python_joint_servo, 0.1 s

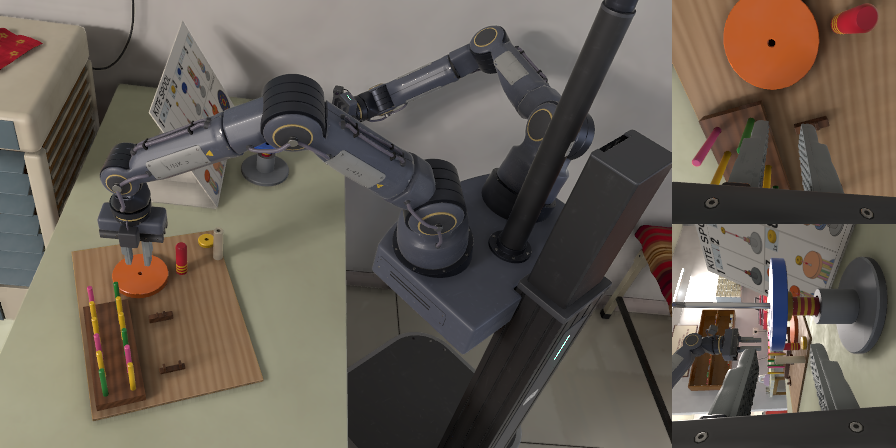R joints 24 82 31 73 44 49 -55, 563 47 112, 9 99 -10, 12 -11 -99, 40. L joints 55 37 5 70 -15 59 -86, 375 625 139, 2 -4 -100, -65 -76 2, 24. Torso joints 563. Base. Camera -441 1001 1100, 49 -54 -69, -64 -75 14
right.servo_j([0.414, 1.432, 0.540, 1.282, 0.774, 0.864, -0.964])
right.gripper.move(0.040)
left.servo_j([0.955, 0.649, 0.080, 1.228, -0.264, 1.024, -1.501])
left.gripper.move(0.024)
torso.move(0.563)
base.move(0.000, 0.000, 0.000)

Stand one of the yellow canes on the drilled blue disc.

right.servo_j([0.457, 1.499, 0.597, 1.305, 0.856, 0.818, -0.986])
left.servo_j([1.017, 0.686, 0.051, 1.125, -0.242, 1.052, -1.490])
